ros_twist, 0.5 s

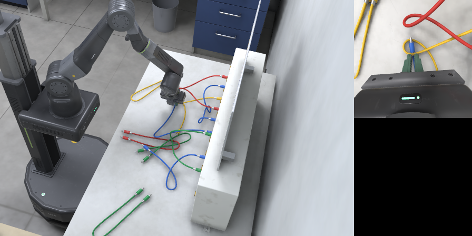R 536 191 822, 4 38 -93, 100 -8 1, 7. Base. Camera 805 -1040 2190, -13 64 -76, 96 27 6

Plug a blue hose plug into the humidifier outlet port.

twist: {linear: {x: 0.000, y: 0.000, z: 0.000}, angular: {x: 0.00, y: 0.00, z: 0.00}}
gripper: {position: 0.008}
cmd_vel: {linear: {x: 0.000, y: 0.000}, angular: {z: 0.000}}
